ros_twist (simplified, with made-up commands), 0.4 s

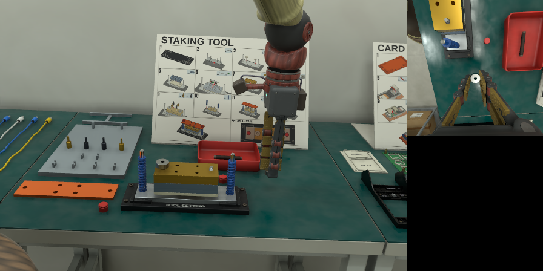R 666 -303 868, 1 0 -100, 98 21 1, 23. Camera -103 -321 1246, 90 20 -39, 23 -97 4

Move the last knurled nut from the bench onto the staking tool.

twist: {linear: {x: -0.063, y: 0.098, z: 0.170}, angular: {x: -0.01, y: -0.01, z: 1.42}}
gripper: {position: 0.016}
